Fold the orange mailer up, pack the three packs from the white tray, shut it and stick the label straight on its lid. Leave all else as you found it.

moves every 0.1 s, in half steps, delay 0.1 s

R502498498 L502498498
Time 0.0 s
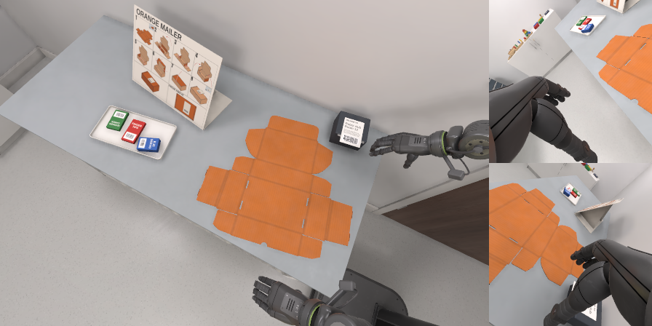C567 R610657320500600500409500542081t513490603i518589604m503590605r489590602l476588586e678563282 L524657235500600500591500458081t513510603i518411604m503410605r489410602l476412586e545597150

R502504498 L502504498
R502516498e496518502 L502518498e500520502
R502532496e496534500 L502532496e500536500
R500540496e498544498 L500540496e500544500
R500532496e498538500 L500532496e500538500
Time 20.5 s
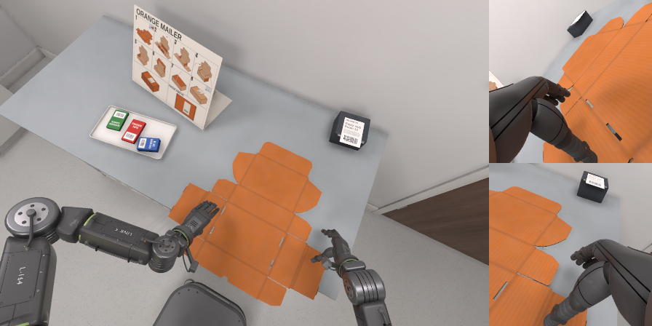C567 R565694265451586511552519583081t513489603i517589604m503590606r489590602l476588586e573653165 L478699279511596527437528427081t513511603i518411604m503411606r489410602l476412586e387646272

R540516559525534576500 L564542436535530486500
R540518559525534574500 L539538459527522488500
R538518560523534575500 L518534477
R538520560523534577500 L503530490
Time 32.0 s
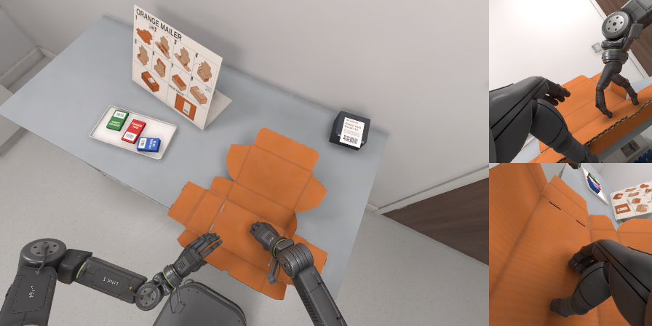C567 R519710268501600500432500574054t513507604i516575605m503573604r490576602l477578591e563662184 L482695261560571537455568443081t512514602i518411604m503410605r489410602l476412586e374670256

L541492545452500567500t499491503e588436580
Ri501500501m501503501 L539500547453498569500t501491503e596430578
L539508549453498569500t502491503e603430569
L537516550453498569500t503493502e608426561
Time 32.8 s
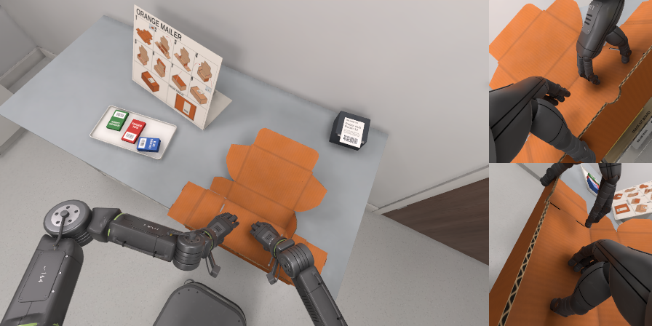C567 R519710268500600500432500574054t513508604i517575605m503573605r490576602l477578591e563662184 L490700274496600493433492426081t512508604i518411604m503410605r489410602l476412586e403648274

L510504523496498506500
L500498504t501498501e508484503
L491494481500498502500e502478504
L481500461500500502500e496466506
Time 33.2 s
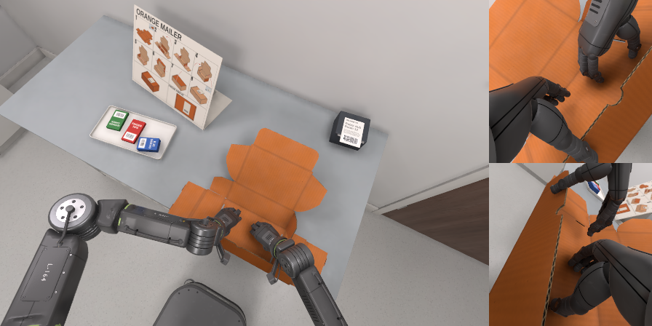C567 R519710268500600500432500574054t513508604i517576605m503573605r490576602l477578591e563662184 L492700276491599489434486426081t514510604i518411604m503410605r489410602l476412586e405644275

L476514447498504504500e496466506
L474528448494506506500e498484502
L477538453494508506500e498498500
L482542467492510507500t499498500
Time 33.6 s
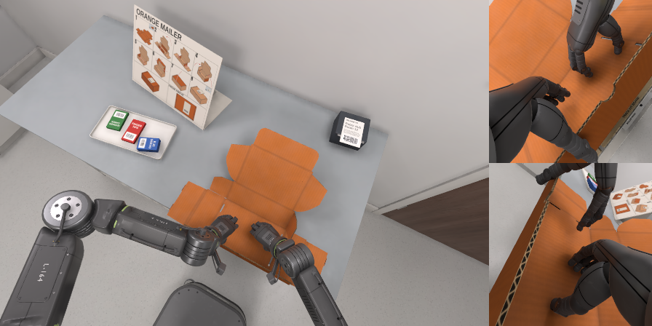C567 R519710268500600500432500574054t513508604i517576605m503574605r490576602l477578591e563662184 L488702269489599489433485428081t514508604i518411604m503410605r489410602l476412586e405641276

L487546479494510506500t499499500
R500510496t499496500 L493538488494510506500
R500494496t499495500i501501500m500503500r500501500l500501500 L496530496t499500500
R507470489498504502500t499505500i501495500m500494501r500495500l500492501 L498516500
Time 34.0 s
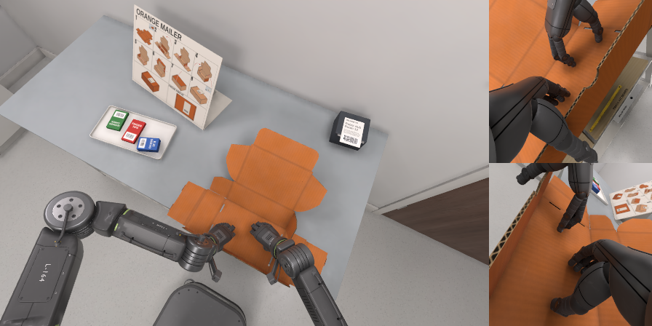C567 R519710268501600500432500574055t513507604i517576605m503574605r490576602l477578591e563662184 L486707265486598487430481432081t513509604i518411604m503411605r489410602l476412586e405642276

R521444481497510508500t500505500i501489500m500489501r500489500l500492501
R536420469495524518500i500489500r500489500l500489501 Lt499499500m501499501
R549414459492540533500t500504500i500496500m500495500r500495500l500495499e544466433
R553418448489554545500t500504500i500496500m500498500r500497500 Lt499498500m501499502
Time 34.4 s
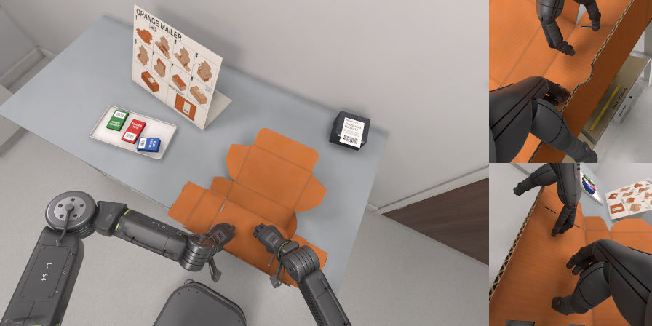C567 R522702265495600499438498578043t513510604i518566606m503564606r490566602l477567593e568658178 L486708265486598487429481432081t513509603i518411604m503411604r489410602l476412586e404642276

R554424438488562553500l500501499
R551434428486566557500t500507499i500495499m500497499l500500499 Lm502498502
R551446418486568557500t502523494i500487497m500493498
R546466411486568557500t500501500i500501500m500501500 Lt500499500
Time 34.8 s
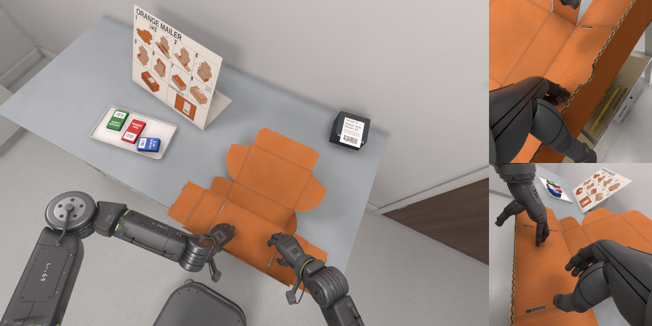C567 R530690255468595499468490594034t513516604i518562605m503563605r490565602l477566592e574654160 L486708265486598488429482432081t513508603i518411604m503411605r489410602l476412586e404642276

R540492405486568557500t500495501i500503501
R532524412486568557500m500504501 Lt500499500m502497501
R525554430486566557500 Lt500499500
R519570455487554547500
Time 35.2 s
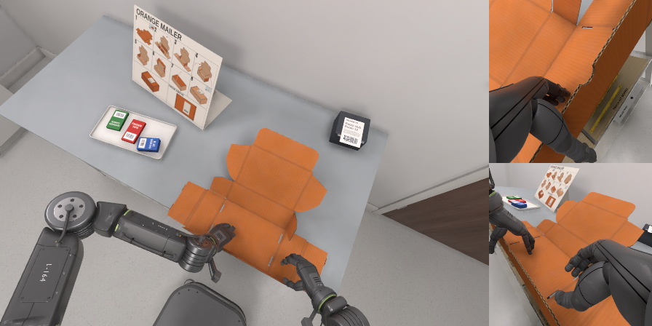C567 R535688241443581510508493599035t513516604i518563606m503564605r490565602l477565591e575649139 L486707265486598488429482432081t513507603i518411604m503411605r489410602l476412586e404642276

R510576477492536531500
R503562492
R500540498
Lm503496501
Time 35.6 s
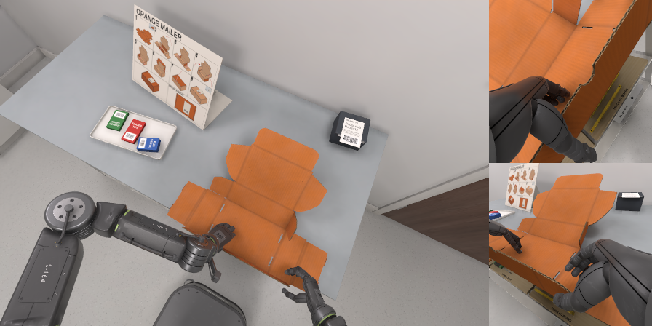C567 R537699238432571520528500596036t513515604i518563606m503564605r490565602l477565591e574650136 L486707265486598488429482432081t514507603i518411604m503411605r489410602l476412586e404642276

Lt499499500
hold
Lm503495500
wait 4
Lm503495499
Lm503494499
hold
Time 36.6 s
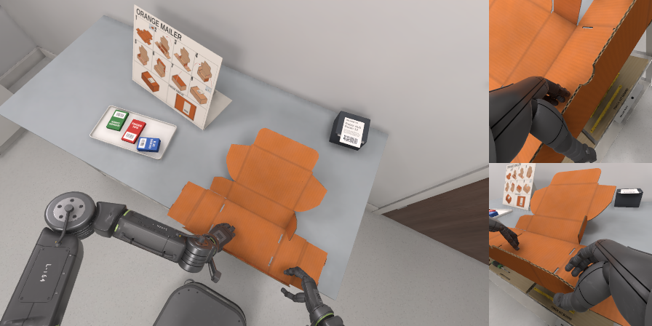C567 R537700238432571520528500596036t513515604i518563606m503564605r490565602l477565591e574651136 L486708265486598488429482432081t513507603i518411604m503411605r489410602l476412586e404643276

hold
Lt499499500
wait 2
R508500530500502500500t500504500i500497500m500499500r500497500l500497501
R512500557500504500500t501516497i500491498m500495499 Lm503494500
R510498584t500505500i500497500m500498500e499534568 Lt499500500
R500496592t501516496i500492498m500495499r500494500l500495500
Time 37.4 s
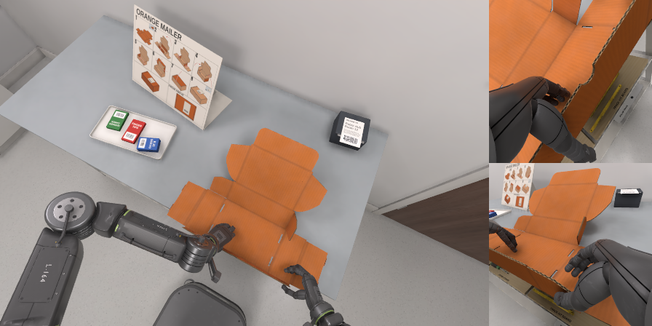C567 R538700242432571521529500596025t513522604i518558605m503561605r490562602l477563592e574654141 L486708265486598488429482432081t513506603i518411604m503410605r489410602l476412586e404643276

R480496590t500494501i500503501m500500501r500499500l500500499
R462496583t499494501l500501500
R440496566t499489502i500505501
R429498547t500493501m500501500
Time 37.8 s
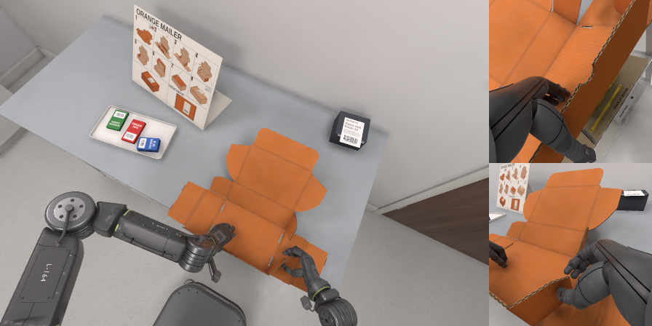C567 R535700256432571521529500596028t512519604i518559605m503560606r490560603l477562592e572659153 L486708265486598488429482432081t513507603i518411604m503411605r489410602l476412586e404643276

R422500525 Lm502493500
R422500507 Lm502493501
R431500493
R445500484t502500500
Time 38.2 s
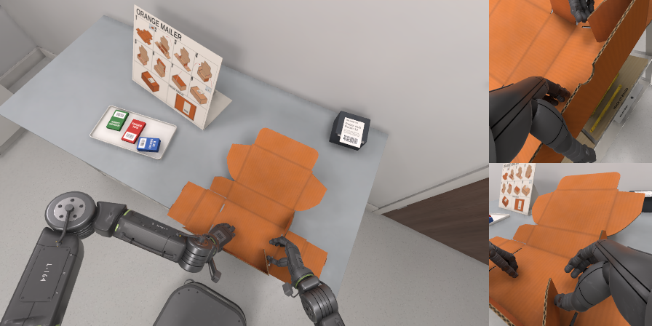C567 R523700260433571521530500596034t511515605i518560605m503561606r490561603l477563592e570664158 L486707265486598488429482432081t513507603i518411604m503411605r489410602l476412586e404643276

R459502481t502501500
R471502482t502502500
R481502489t502502500 Lm502493499
R497502492
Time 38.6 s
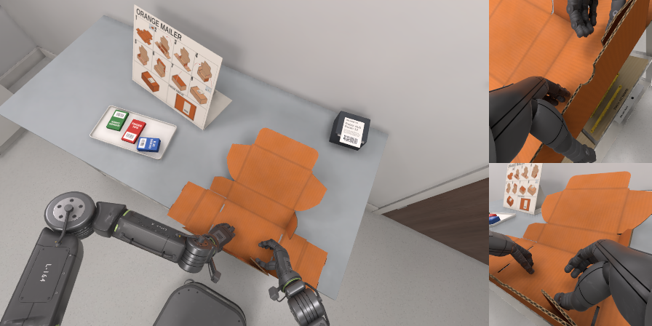C567 R517700258433571521530500595032t512517605i518560605m503561606r490561603l477563592e569666157 L486707265487598488429482432081t513507603i518411604m503411606r489410602l476412586e404643276

R535502490
R577502479t501500500
R608502467
R619502452 Lm502493499
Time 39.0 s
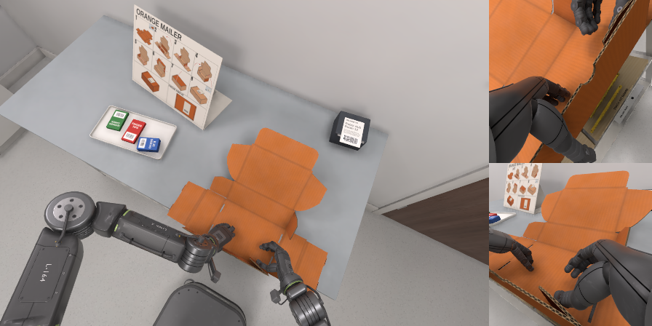C567 R522700255433571521530500596030t514518605i518560605m503561606r490561603l477563592e571661153 L486707265487598488429482432081t513507603i518411604m503410606r489410602l476412586e404643276

R618500442t499500500
R612498434502502500500t499497500i500503500m500502500r500503500l500502500 Lt500499500
R592494434514508499500t499492500i500508500m500508500r500508500l500507500
R570488435528514500500t499487500i500513500m500513500r500513500l500511500
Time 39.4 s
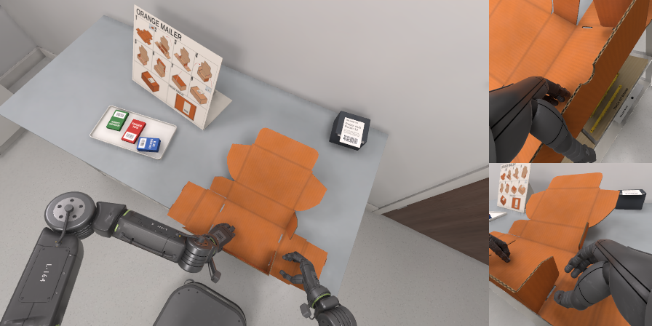C567 R541700246433571522530499595032t513517605i518562605m503562606r490562603l477564592e574653141 L486708265487598488429482432081t513506603i518411604m503410605r489410602l476412586e404643276

R554484438540518497500t500483500i500517500m500517500r500515500l500513498
R542486445542522497500t500481500i500518500m500518500r500518499l500513496
R537490449540522495500t500483499i500515499m500517500r500516499l500510496
R533494454536520496500t500489498i500510498m500511499e448554413
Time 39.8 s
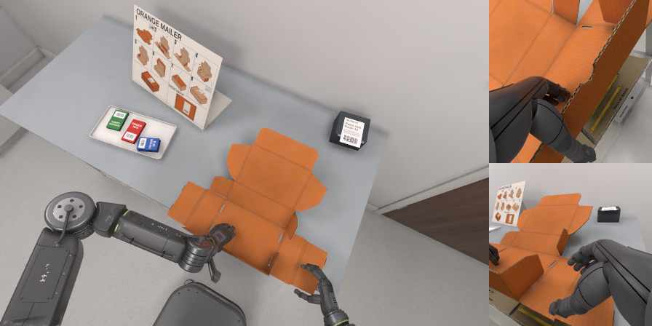C567 R549697237436565541538480590072t513497605i518583606m503581606r489581602l478578591e571651127 L486708265486598488429482432081t513506603i518411604m503410605r489410602l476412586e404643276

R533496454534520496500r500506500l499506497e430576415
R535496452534520498500l499506497e412592418
R537508449544524497500e369634425
R540530447558530496500e304686449
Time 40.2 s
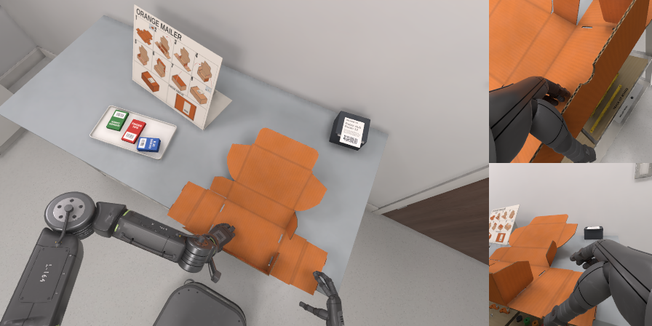C567 R554696231443557559546463581081t513490603i518586605m503589605r489590602l477585587e559664114 L486707265486598488429482432081t513506603i518411604m503410605r489410602l476412586e404643276

R537556451570538493500e246718503
R526578464578544493500e222710573
R511580491570540495500e264662620
R502566524554530498500
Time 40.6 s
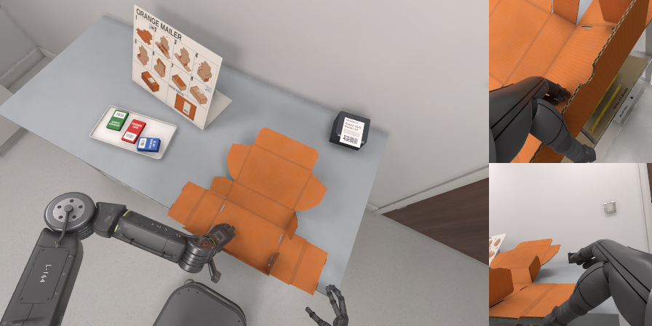C567 R561702224459533585557436552081t513490603i518586605m503590605r489590602l476588585e522696119 L486708265486598488429482432081t513506603i518411604m503410605r489410602l476412586e404643276

R501542548532518500500
R506520560 Lt500500501
R508506552506504500500
R506500534
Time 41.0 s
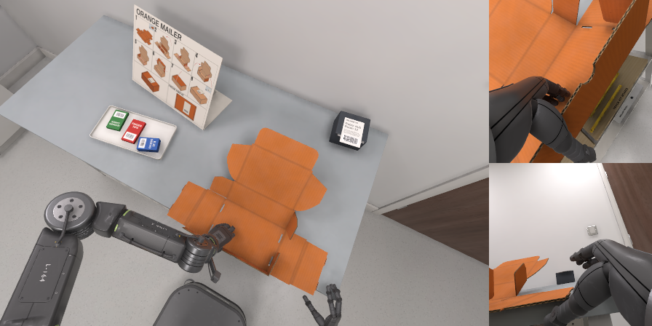C567 R562708231468516593561428533081t513490603i518586605m503590605r489590602l476588585e513703134 L486708265486598488429482432081t513507603i518411604m503410605r489410602l476412586e404643276

Lt500499500
hold
hold
R500500502
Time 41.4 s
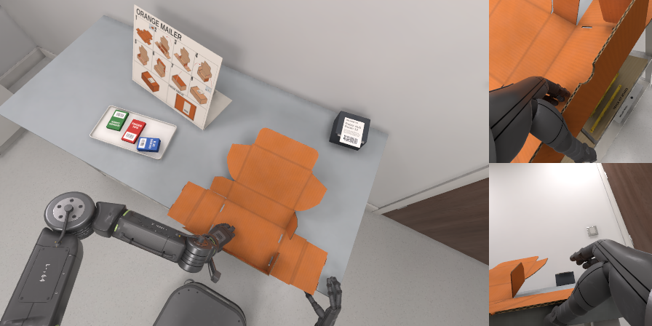C567 R563708234468515594561427532081t513490603i518587605m503590605r489590602l476588585e513703136 L486708265486598488429482432081t513507603i518411604m503410605r489410602l476412586e404643276

Lm502494500
hold
R500502502
hold
Lm502494500
hold
hold
hold
Lm502495500
hold
hold
hold
hold
hold
hold
hold
hold
hold
Lt499500500
hold
hold
Lt499499500
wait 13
Lm502496500
hold
Lt500500501
hold
Lt500499500
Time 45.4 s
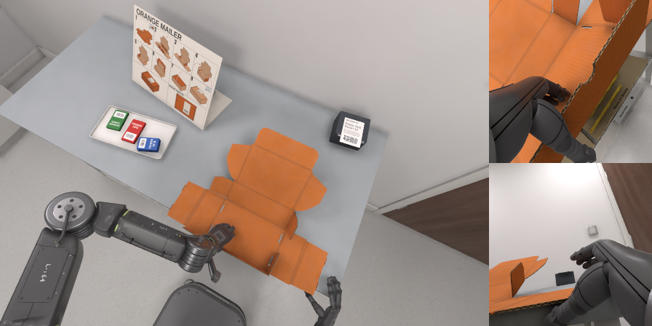C567 R563709234468515594561427532081t513490603i518588605m503590605r489590602l476588585e513703136 L486708265486598488429482432081t513507603i518411604m503410605r489410602l476412586e404643276

Lm502496501
Lt500499500
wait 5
R502488500
R504474502498498502500 Lm502495500
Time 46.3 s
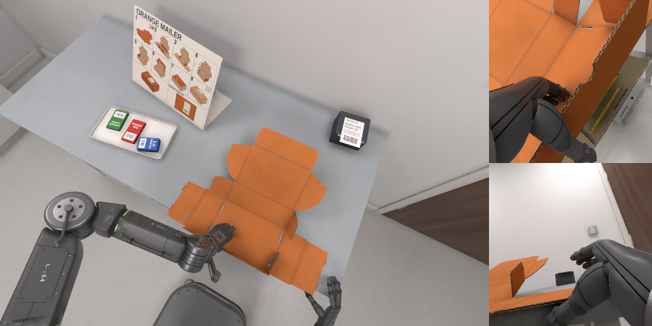C567 R563708234468515594561427532081t513490603i518588605m503590605r489590602l476588585e513703136 L486707265487598488429482432081t513507603i518411604m503410606r489410602l476412586e404643276

R507458508491494515500
R509448515482486529500
R508442524473480546500
R502442530468476556500
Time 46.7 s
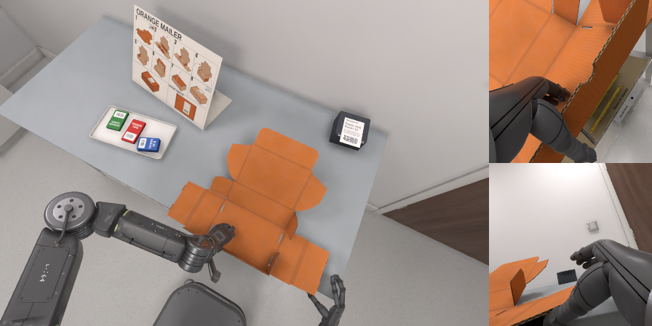C567 R564701236461518590567438541081t513489603i518588605m503590605r489590602l476588585e521700130 L486707265487598488429482432081t513507603i518411604m503410605r489410602l476412586e404643276

R492444535464474565500
R483448539462472567500
R473454540462472567500e651394484
R467464546462472561500t502502501e643388512
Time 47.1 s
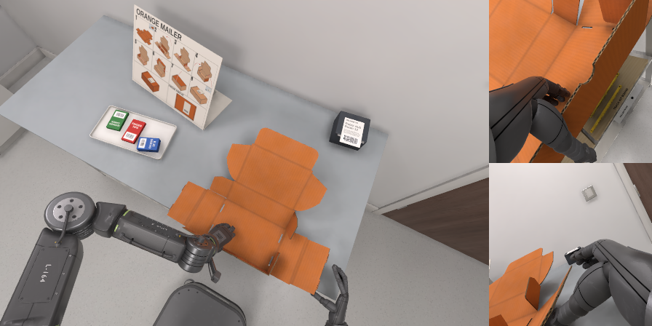C567 R561692241442517579575473561081t511488602i518588605m503590605r489590602l476588585e544687124 L486707265487598488429482432081t513507603i518411604m503410605r489410602l476412586e404643276

R477486572455464545500e639388565
R493506599448454528500t502503501e624402620 Lm502495499
R510524622441444514500t503502500e594428668
R519534631438438506500t503502500e556450703
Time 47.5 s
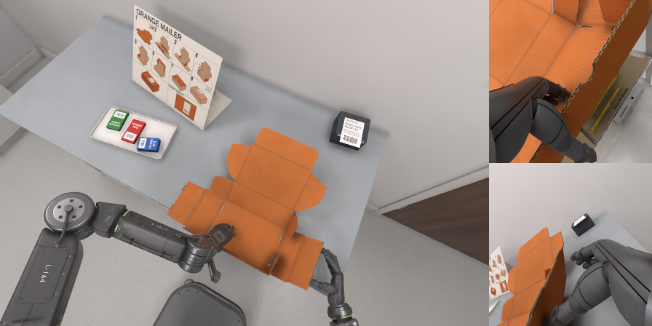C567 R557692254421519559561505579081t512490603i518588605m503590605r489590602l476588585e563673138 L486708265486598488429482432081t513507603i518411604m503410605r489410602l476412586e404643276

R515534629438438502500t502502500
R507532626440438502500t502502500
R486524611448446502500t502503501 Lm502495501
R454516595460458501500
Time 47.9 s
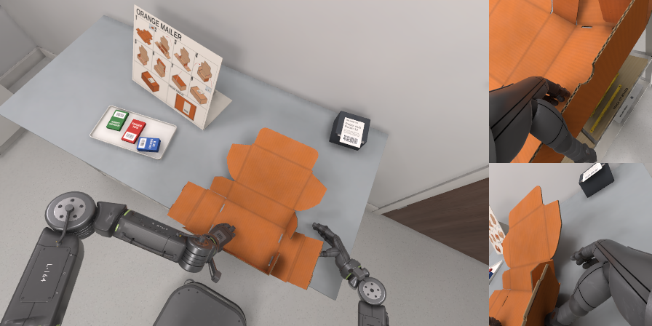C567 R559698272407529522531534589081t513491603i518588605m503590605r489590602l476588585e564667174 L486708265486598488429482432081t513507603i518411604m503410605r489410602l476412586e404643276

R429508575474472498500
R420502558
R428494533494496500500t502502500
R444482506501502508500
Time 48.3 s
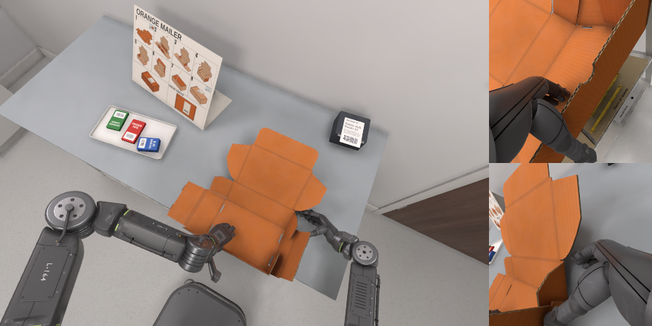C567 R549699282405530507520544588081t514492603i518588605m503590605r489590602l476588585e558664190 L486707265487598488429482432081t513507603i518411604m503411605r489410602l476412586e404643276

R458472479503506516500
R465468460505506522500t501501500
R467466450506508524500t501501501
R466470448506506524500e525518424
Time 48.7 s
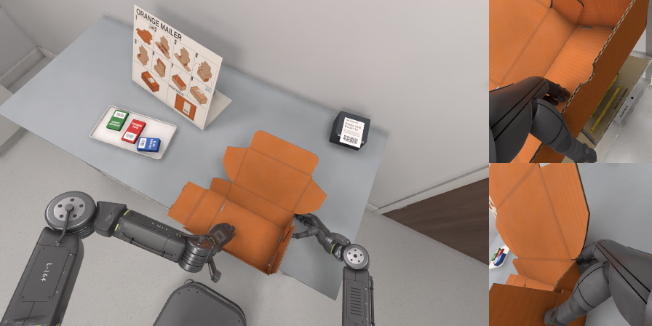C567 R543694278403521511519544588081t514494603i518589604m503590605r489590602l476588585e561667181 L486707265487598488429482432081t513507603i518411604m503411605r489410602l476412586e404643276

R471476456503506520500e520512437
R480486469
Rt500499499
hold
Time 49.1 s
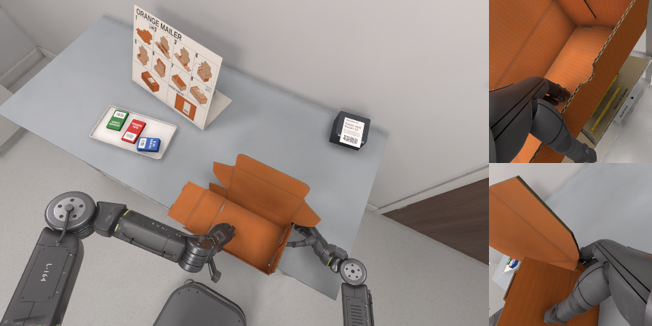C567 R539691273402513514518544588081t514495604i518589604m503590605r489592602l476588585e564669172 L486707265487598488429482432081t513507603i518411604m503411605r489410602l476412586e404643276

hold
Rt499500500m501499501
Rr500497501 Lm501494500
hold
Rm500498501r500496501
hold
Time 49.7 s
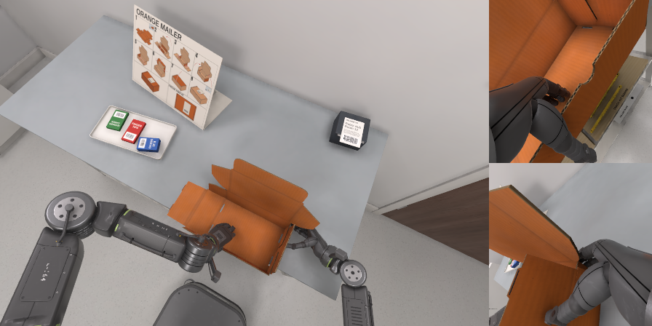C567 R539691272402513514518544588081t513494603i518588604m504591605r489592601l476588585e564669172 L486707265487598488429482432081t513507603i518411604m503411605r489410602l476412586e404643276

hold
Rm500498500r501496501
Lm502493499
Rr501495502
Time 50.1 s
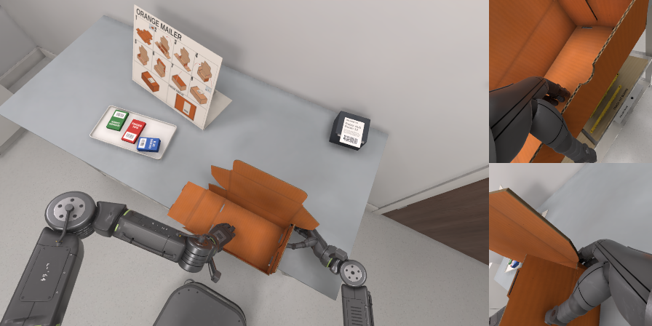C567 R539691272402513513518544588081t513494603i518588605m504590606r489591602l476588585e564669172 L486707265487598488429482432081t513507603i518411604m503411605r489410602l476412586e404643276

hold
hold
R479502513
R461504523
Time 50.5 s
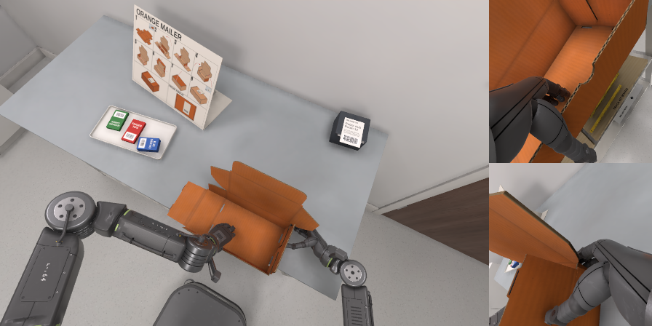C567 R539691272402513513518544588081t513494603i518588605m504589606r490590602l476588585e564669172 L486708265486598488429482432081t513507603i518411604m503410605r489410602l476412586e404643276

R450512525500512500500m500500499r500496501
R451520521500524500500 Lm502494500
R461526515500532500500m500501500
R469528510500530500500t501502501r499499500
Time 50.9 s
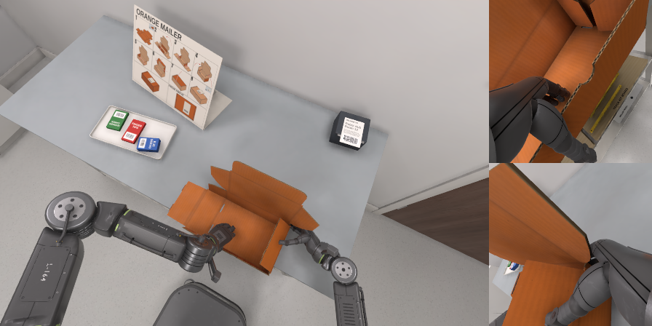C567 R534693276403513520524544587081t512492603i518588605m504589605r490588603l477589585e563671172 L486708265486598488429482432081t513507603i518411604m503410605r489410602l476412586e404643276

R474532508500522500500r499500500l499498502 Lt499499500
R480532505r499503499
R484526505r500503499l497495503
R488518503
